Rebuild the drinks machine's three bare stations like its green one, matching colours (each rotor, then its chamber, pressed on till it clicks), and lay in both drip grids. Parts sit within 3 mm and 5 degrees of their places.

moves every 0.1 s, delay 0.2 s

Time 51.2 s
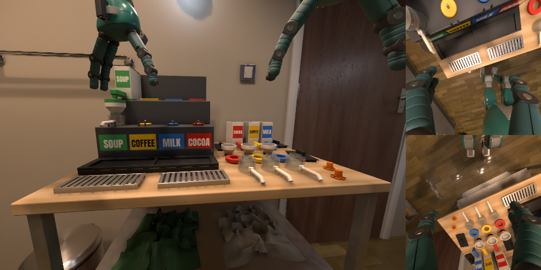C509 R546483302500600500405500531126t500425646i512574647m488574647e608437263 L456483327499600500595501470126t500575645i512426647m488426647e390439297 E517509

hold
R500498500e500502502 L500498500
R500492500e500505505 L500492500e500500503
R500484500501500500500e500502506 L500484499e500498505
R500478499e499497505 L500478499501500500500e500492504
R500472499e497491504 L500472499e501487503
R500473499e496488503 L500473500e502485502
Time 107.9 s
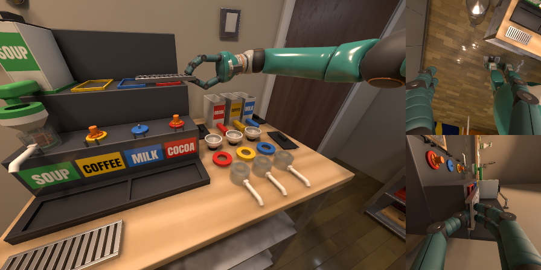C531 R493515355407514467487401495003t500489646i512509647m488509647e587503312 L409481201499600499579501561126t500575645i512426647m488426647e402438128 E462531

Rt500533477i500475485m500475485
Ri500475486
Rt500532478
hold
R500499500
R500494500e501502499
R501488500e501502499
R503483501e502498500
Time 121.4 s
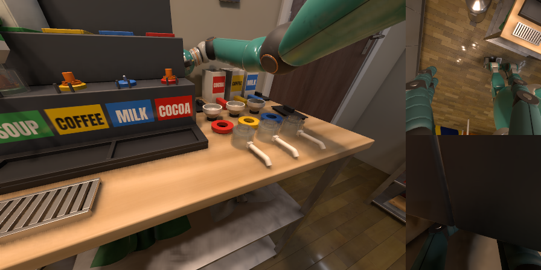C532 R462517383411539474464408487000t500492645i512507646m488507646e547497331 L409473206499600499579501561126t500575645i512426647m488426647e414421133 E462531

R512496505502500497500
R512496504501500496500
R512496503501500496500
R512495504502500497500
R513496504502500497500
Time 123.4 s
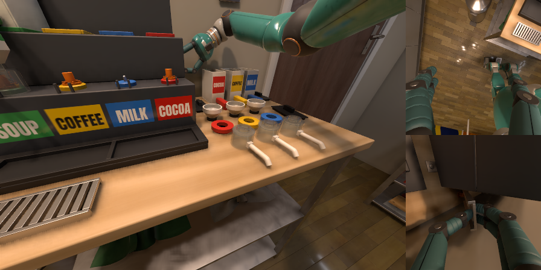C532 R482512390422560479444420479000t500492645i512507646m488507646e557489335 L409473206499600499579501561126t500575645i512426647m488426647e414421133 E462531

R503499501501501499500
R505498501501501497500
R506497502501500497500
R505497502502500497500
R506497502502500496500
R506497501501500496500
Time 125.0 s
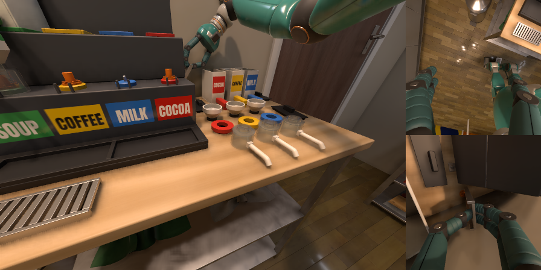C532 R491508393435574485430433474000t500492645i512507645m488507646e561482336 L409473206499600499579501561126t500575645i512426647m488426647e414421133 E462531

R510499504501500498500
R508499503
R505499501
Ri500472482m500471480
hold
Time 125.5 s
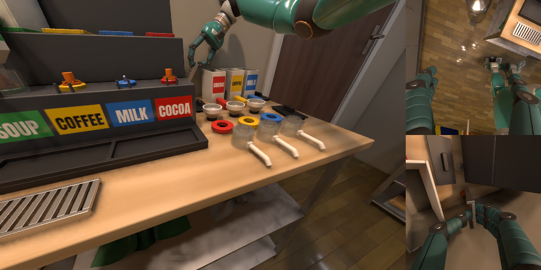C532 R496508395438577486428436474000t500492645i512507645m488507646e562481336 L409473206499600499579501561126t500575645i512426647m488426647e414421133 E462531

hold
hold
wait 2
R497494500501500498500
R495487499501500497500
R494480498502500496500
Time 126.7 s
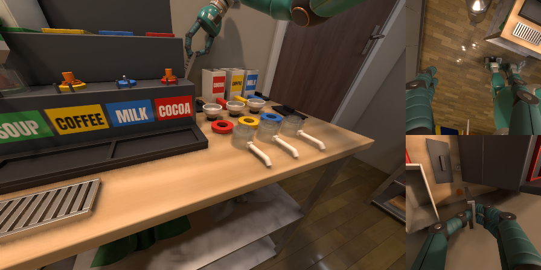C532 R494496394445583489422444472000t500492645i512507645m488507645e559472338 L409473206499600499579501561126t500575645i512426647m488426647e413421133 E462531

R506465497502500494500
R510465496502499495500
R513465493501499496500
R515466491e511478498
R515467487t500528484m500472481e518479497
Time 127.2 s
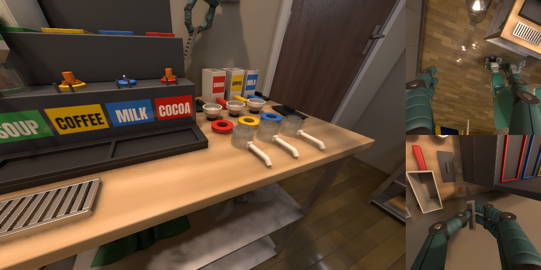C532 R497478392454589492417454469000t500492645i512507645m488507645e557460339 L409473206499600499579501561126t500575645i512426647m488426647e414421133 E462531

R516469484499500501500e518485497
R516471481498499503500e517492497
R516472480497499505500e519495496
R517472480495499507500
R517473480494499508500
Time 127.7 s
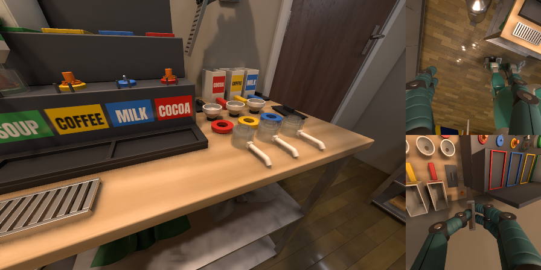C532 R506462384453588490417453470000t500491645i512507645m488507645e567453338 L409473206499600499579501561126t500575645i512426647m488426647e414421133 E462531

R515477482494499510500
R512482484494499511500
R509487486494499512500
R506491488495499512500
R502496491495499512500
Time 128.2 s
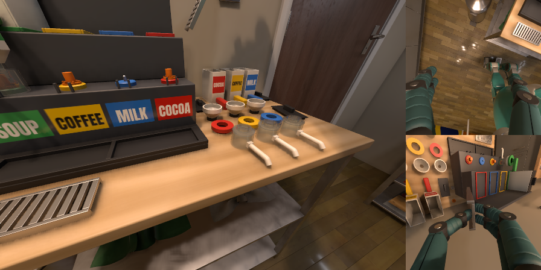C532 R513449374439577481427437474000t500491645i512507645m488507645e576454335 L409473206499600499579501561126t500575645i512426647m488426647e414421133 E462531

R499500492495499512500
R496503493495499512500
R495504494495499511500
R493506494495499511500
R491508494495499511500e509520495
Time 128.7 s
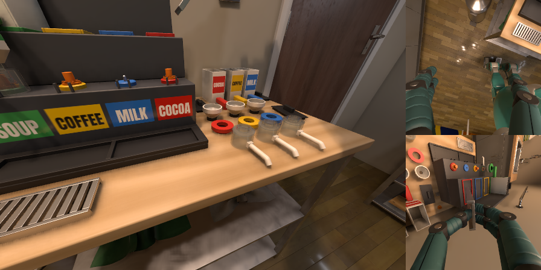C532 R512448369425560474443420479000t500491645i512507645m488507645e583462333 L409473206499600499579501561126t500575645i512426647m488426647e414421133 E462531

R490510495496500511500
R489510495496500511500
R488511495496500511500
R487512495496500510500
R487513495496500510500
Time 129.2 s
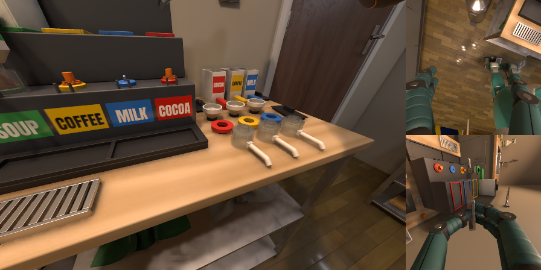C532 R507453366415542470460409485000t500491645i512507645m488507645e586474331 L409473206499600499579501561126t500575645i512426647m488426647e414421133 E462531

R486514494496500510500
R485514494496500510500
R484514494497499510500
R484514494497499509500
R484514494497500509500t500529483i500473483m500472483
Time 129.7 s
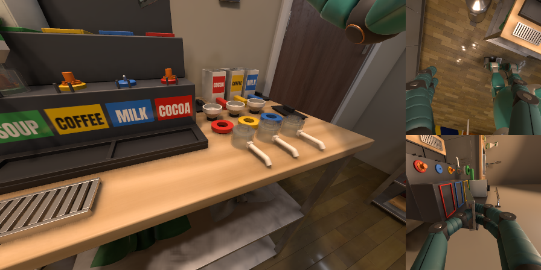C532 R500459363409526468476403491000t500491645i512507645m488507645e585485329 L409473206499600499579501561126t500575645i512426647m488426647e414421133 E462531

R487512495497500507500
R490509496498500505500
R495505498499500503500
R498502499
hold
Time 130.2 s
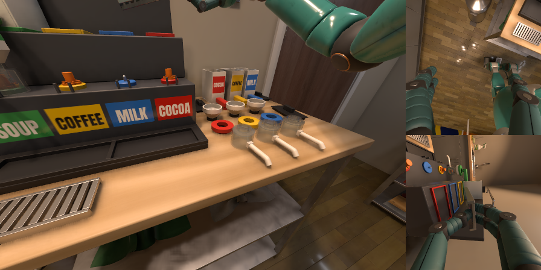C532 R492465360407512466489401496000t500491645i512507645m488507646e581497326 L409473206499600499579501561126t500575645i512426647m488426647e414421133 E462531

hold
hold
R501506500500500501500
R501514499
R502520499499499501500
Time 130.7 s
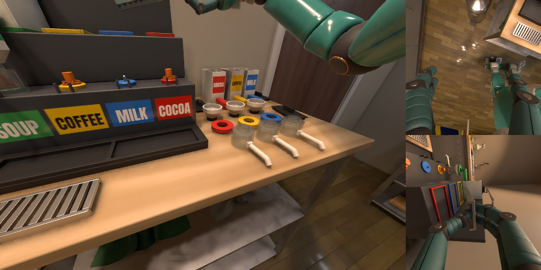C532 R492466360406511466490401496000t500491645i512507645m488507646e581498325 L409473206499600499579501561126t500575645i512426647m488426647e414421133 E462531

R502521499499499502500
R502520500e502509494
R502518500
R501514500
R501512500
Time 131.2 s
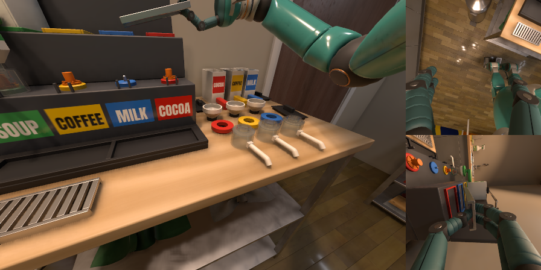C532 R493476360407509465492400497000t500491645i512507645m488507646e582504322 L409473206499600499579501561126t500575645i512426647m488426647e414420133 E462531

R501510500500499500500
R501510500
R501510500
R501510501
R501510501
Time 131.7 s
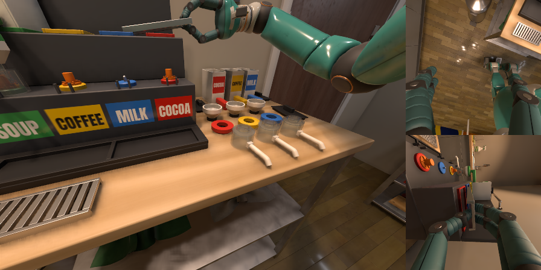C532 R493483360407508465492400497000t500491645i512507645m488506646e582506320 L409473206499600499579501561126t500575645i512426647m488426647e414421133 E462531

R501509500
Rt500530482i500474484m500473483
R500502500
hold
hold
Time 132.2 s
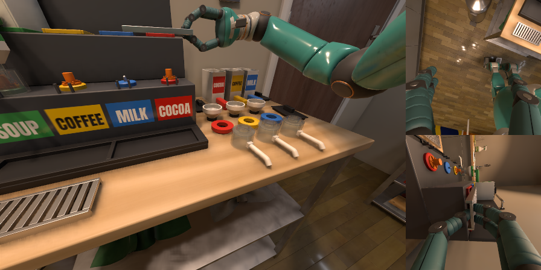C532 R494487360407508465492400497000t500491646i512506645m488506645e582508319 L409473206499600499579501561126t500575645i512426647m488426647e414421133 E462531

Rt500516492i500486493m500486493
Rt500499500i500499500m500499500
Rt500499500i500501500m500501500
Rt500498500i500502500m500502500
Rt500497499i500503499m500503499
Rt500492500i500508500m500508500
Rt500490499i500513500m500513500
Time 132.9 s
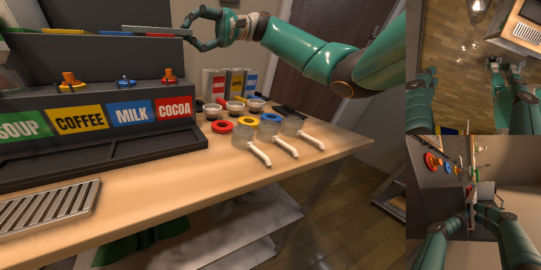C532 R494487360407508465492400497005t500488646i512509646m488509646e582508319 L409473206499600499579501561126t500575645i512426647m488426647e414421133 E462531

Rt500492500i500510501m500510501
Rt500496500
hold
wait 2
R507500503
R514500505
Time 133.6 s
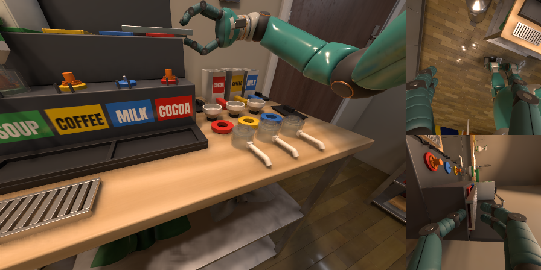C532 R494487360407508465492400497025t500478646i512520646m488520647e582508319 L409473206499600499579501561126t500575645i512426647m488426647e414421133 E462531

R517500506
R516500506
R511499509501500497500
R506499511503500494500
R504500517505500490500
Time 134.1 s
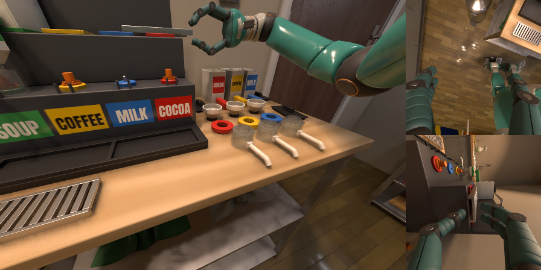C532 R500487362407508465492400497025t500478646i512520646m488520647e584507319 L409473206499600499579501561126t500575645i512426647m488426647e414421133 E462531

R504502523506500486500
R501504524507501483500
R497507521508501482500
R494509519508501482500
R493510517508501482500
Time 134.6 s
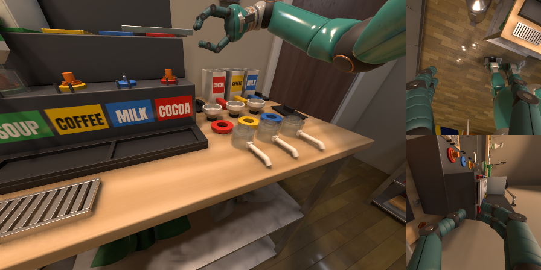C532 R502488373412534467469406487026t500478646i512521646m488520647e581492328 L409473206499600499579501561126t500575645i512426647m488426647e413421133 E462531

R492511516508501482500
R491512516508501482500
R490513515508501482500
R489514514508501483500
R488516512508501483500
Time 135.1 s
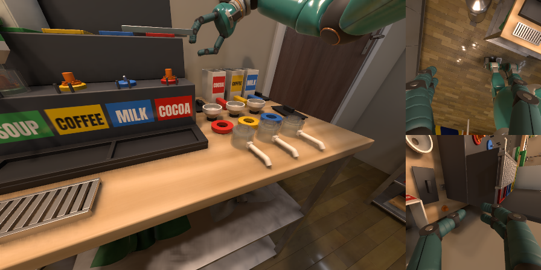C532 R499495383428565475440424475026t500478646i512521646m488520647e572481335 L409473206499600499579501561126t500575645i512426647m488426647e413421133 E462531

R487517511508501483500
R488517510507501484500
R488518509507501485500
R487521508507501486500
R486524506506502486500
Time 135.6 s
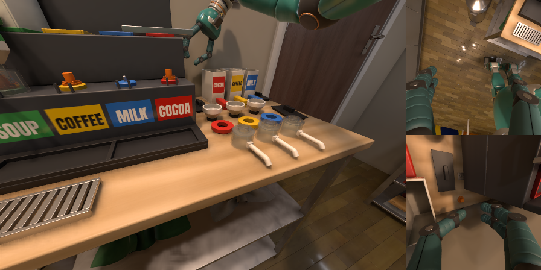C532 R493505389451586486420450468026t500478646i512521646m488520647e560476338 L409473206499600499579501561126t500575645i512426647m488426647e413421133 E462531

R485528504506502486500
R485531502506501487500
R485533499505501489500
R485532497505501490500
R488527496504501492500
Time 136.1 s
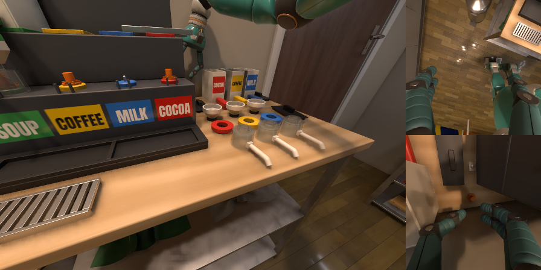C532 R486519392474597497410475465026t500478646i512521646m488520647e548478338 L409473206499600499579501561126t500575645i512426647m488426647e413421133 E462531

R491520497502500495500
R495511498
hold
hold
R501500500
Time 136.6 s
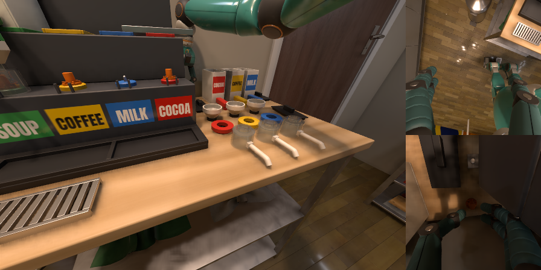C532 R482530391484599501407486465026t500478646i512521646m488520647e543481337 L409473206499600499579501561126t500575645i512426647m488426647e414421133 E462531

hold
hold
hold
R500502501501498499500
R500504501501496498500
R500506501501495498500
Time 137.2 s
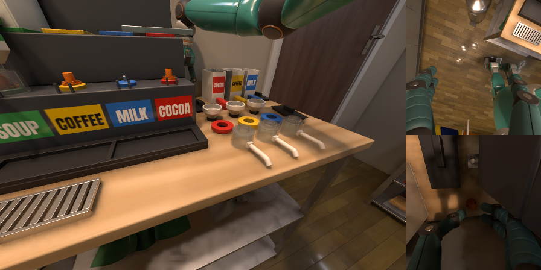C532 R482531391485599502408486464026t500478646i512521646m488520647e543481337 L409473206499600499579501561126t500575645i512426647m488426647e414421133 E462531

R500507501501495498500
R500510501
R500512500500498500500
R500513500500499500500
R500511500
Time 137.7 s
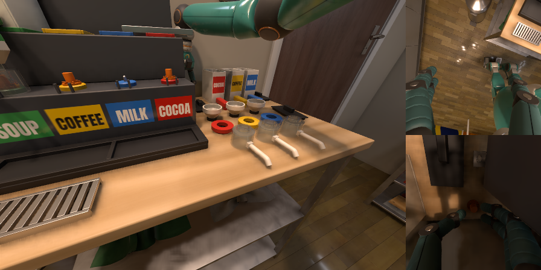C532 R482535391487599502410489458026t500478646i512521646m488520647e541482336 L409473206499600499579501561126t500575645i512426647m488426647e414421133 E462531

hold
R500502500
R500500500
Rt500505500i500496500m500495500
hold
Rt500505500i500496500m500495500
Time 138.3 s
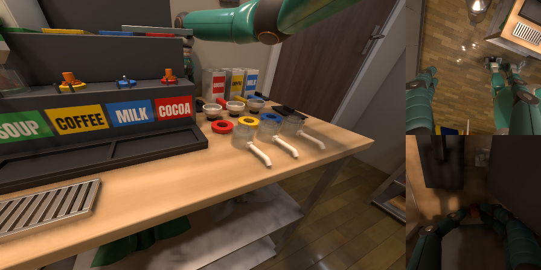C532 R482538391487599502410489457024t500479646i512520646m488520647e541483336 L409473206499600499579501561126t500575645i512426647m488426647e414421133 E462531

Rt500505500i500496500m500495500
Rt500505500i500496500m500495500
Rt500505500i500496500m500495500
Ri500496500
Rt500501500i500501500m500499500
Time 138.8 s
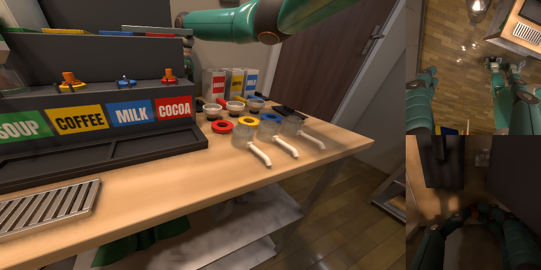C532 R482538391487599502410489457009t500487646i512514646m488512647e541483336 L409473206499600499579501561126t500575645i512426647m488426647e414421133 E462531

Rt500504498i500499499m500497498
Ri500499499
Rt500504498i500498499m500496498
Rt500503499i500498500m500496499
hold
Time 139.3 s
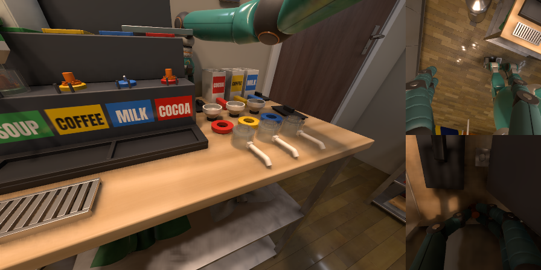C532 R482538391487599502410489457006t500489645i512512645m488511646e541483336 L409473206499600499579501561126t500575645i512426647m488426647e414421133 E462531

hold
R500496500e502495502
R501491500
R505488498t500504499
R509489496i500498499m500495498
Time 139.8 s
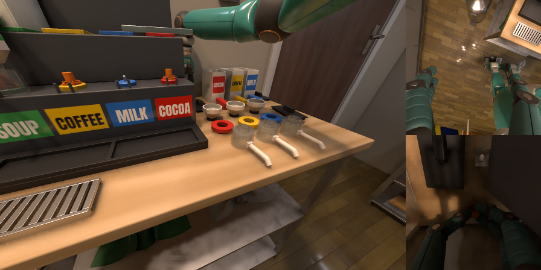C532 R482536391487599502410489457005t500489645i512511646m488511646e542482336 L409473206499600499579501561126t500575645i512426647m488426647e414421133 E462531

R511491496t500505498i500497499
R509493497
R504496498t500505498m500494498
Rt500505498
R500500500t500506498
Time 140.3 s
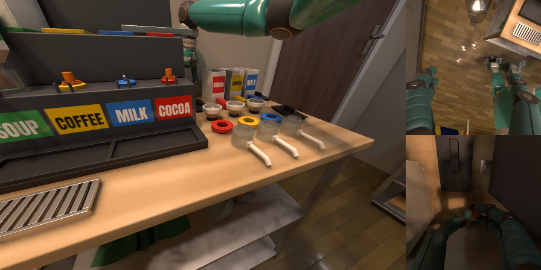C532 R486532390487599502410489457004t500490645i512510645m488511646e548481337 L409473206499600499579501561126t500575645i512426647m488426647e414421133 E462531

Rt500507497i500497499m500493498
R500498500t500505498i500498499m500494498 L500499500
R500492501e498496498 L500494500501500500500e502494498
R500481501501500501500e496489495 L501485499501500501500e501486497
R499472501e494480493 L501477498501500501500e499479497
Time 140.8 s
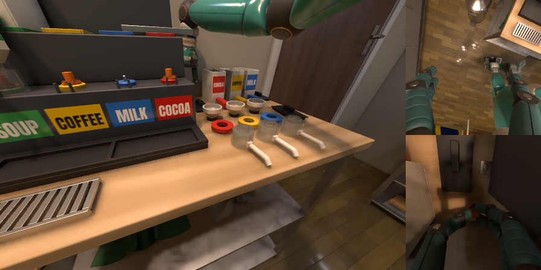C532 R486530390487599502410489457004t500490645i512510645m488511647e547480337 L409472206499600500579501561126t500575645i512426647m488426647e414420132 E462531

R499469500501500500500e492475492 L501473499501500501500e497478498
R500472500501500500500e492475491 L500473500e495479499
R500476500e491474490 L500477500e493480499
R500479500e488472488 L501479499e491482500
R500484499e484471485 L500481500e488486501
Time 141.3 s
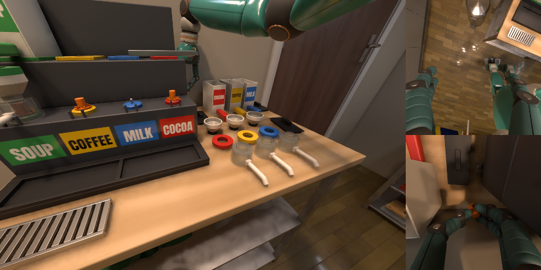C531 R483525388486599504411489456004t500490645i512510645m488511647e541478331 L409469203498600501578501562126t500575645i512426647m488426647e412420128 E462531

R501493499499500499500e476468481 L499488501499500499500e482493504
R501505498498500498500e476477484 L498498502498500498500e482501507
R500510498e486493492 L498503502
Re497504499
Ri500497499
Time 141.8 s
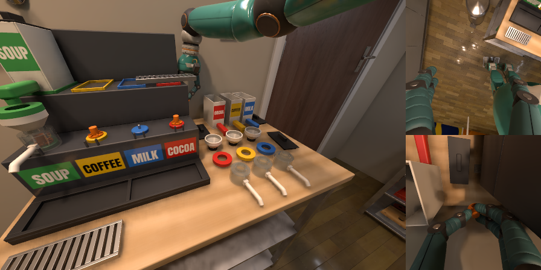C531 R486541384487599502410489457004t500490645i512510645m488511647e533483320 L409482201500600499579501561126t500575645i512426647m488426647e404435128 E462531

R501494501t500507497m500493497
Rt500506497
R503493500t500505498i500498499m500494498
R506486499t500506498i500497499m500493498
R512479498t500507497m500493497
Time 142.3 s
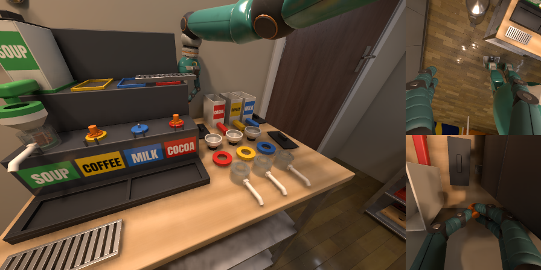C531 R486541389488599502410489457003t500490645i512510645m488510646e534485325 L410483205500600499579501562126t500575645i512426647m488426647e407435132 E462531

R517475495t500508497i500497499m500492497
R522468493t500505498i500499500m500494498
R526462489
R525457483500501500500t500506498i500498499
R521456477t500506497m500493497e534492504
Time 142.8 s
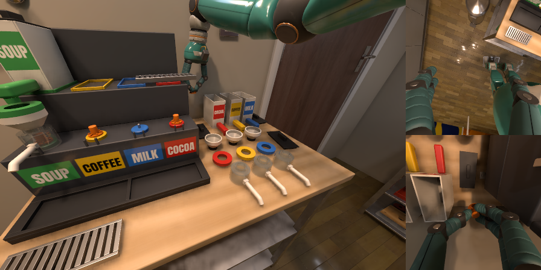C531 R496527385487599502411489457004t500490645i512510646m488510647e549487328 L410483205500600499579501562126t500575645i512426647m488426647e407435132 E462531

R511459469500501500500t500507497i500496498e532484504
R501464462i500497499e528479503 L500500500
R491471459499501500500i500496499m500492497e520477503
R484478458499502500500t500507497e512476503
R479485456500502500500e506477502
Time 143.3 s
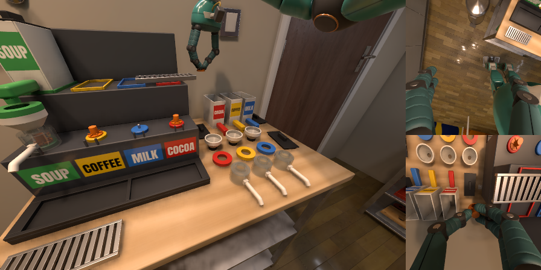C531 R500507368488599504410490458003t500490645i512510645m488510646e565479330 L410483205500600499579501562126t500575645i512426647m488426647e407436132 E462531

R475489454e501476501
R473498453499501500500i500497499e495479501
R472505453499502500500t500506498m500493498e489489501
R472515456e483503501
R472524461t500504498i500499499m500495498
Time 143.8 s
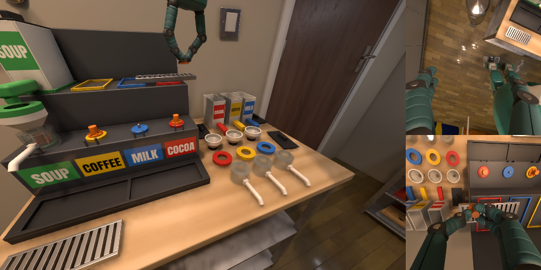C531 R488504344489599505408491461003t500490645i512510646m488510647e564469331 L410483205499600499579501562126t500575645i512426647m488426647e407435132 E462531

R472531467500501500500t500503499
R471534471500502500500i500500499m500496499
R471535475500502500500i500499500m500496498
R472535479t500505498m500495498
R477527485501501500500
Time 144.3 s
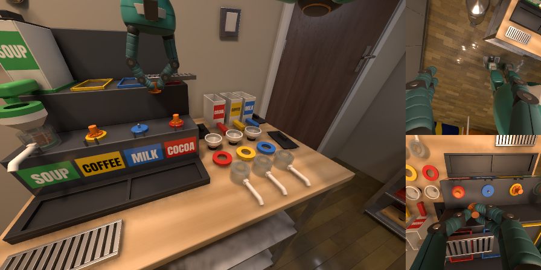C531 R472520326489599505407492464004t500489646i512510645m488510647e551478330 L410483205499600499579501562126t500575645i512426647m488426647e407435132 E462531

R485519490t500504498
R492509495500501501500
hold
R500500500
hold
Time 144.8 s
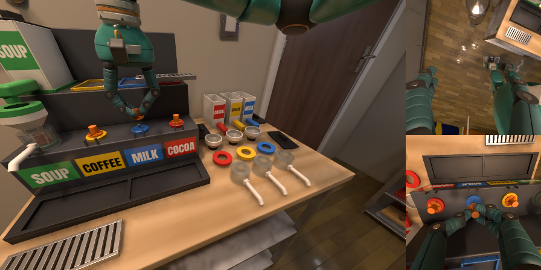C531 R465529322489599506407492465004t500489645i512510646m488510647e544483328 L410483205499600499579501562126t500575645i512426647m488426647e407435132 E462531

Rt500505498
Ri500498499
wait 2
R500502500
R499506500
R498510500
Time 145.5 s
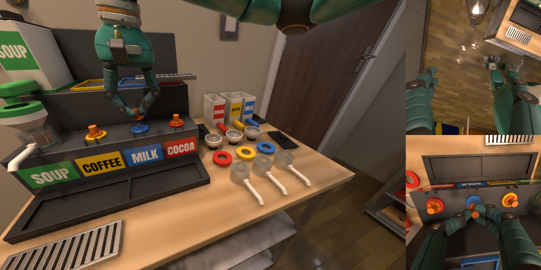C531 R465529322489599506407492465004t500489645i512510645m488510647e544483328 L410483205499600499579501562126t500575645i512426647m488426647e407435131 E462531

R499510500
R500508500
R500506500500500500500
R500506499
R500507500
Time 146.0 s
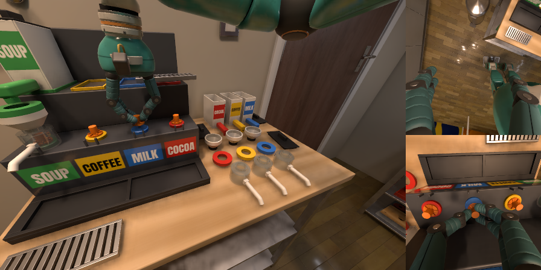C531 R465534322489599506407492465004t500489645i512510645m488510647e544486327 L410483205499600499579501562126t500575645i512426647m488426647e407435131 E462531

R500507500
R500507500
R500508500t500506498m500494498
R500510500t500507497i500497499m500493497
R500513500t500508497i500496499m500492497
